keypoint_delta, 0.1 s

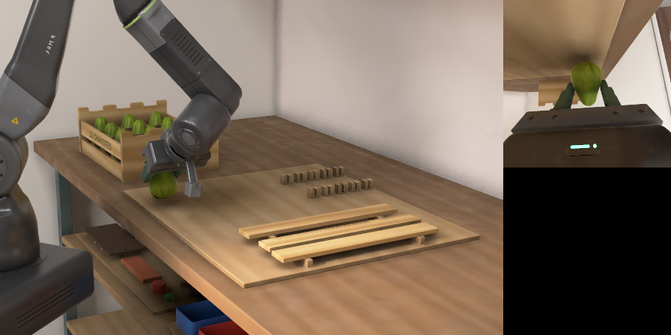R -167 439 1522, -38 59 72, -88 1 -47, 49. Camera 505, 0 27 96, 100 -1 0

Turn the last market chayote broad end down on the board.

R506525489484462517492461522
